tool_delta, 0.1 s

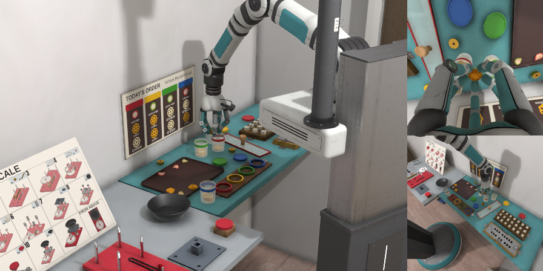R 31 873 2082, -1 100 0, -98 -1 19, 27, tips 0 -21 146, 20 -7 146, 13 17 146, -13 17 146, -21 -7 146. Base. Camera 971, 0 40 92, 100 1 0

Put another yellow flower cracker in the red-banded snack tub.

R473487511500500499485t500501500i496502498m499497499r502497498l504501498
